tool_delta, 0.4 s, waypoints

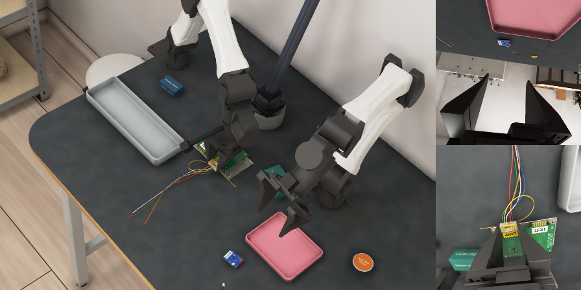R 110 1428 1104, -2 100 -1, -67 0 74, 31. L 232 1332 880, -63 63 -46, 58 -1 -81, 75. Camera 1461, 6 77 63, 100 -8 0

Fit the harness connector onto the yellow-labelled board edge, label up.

R499500501501499499517 L500500500
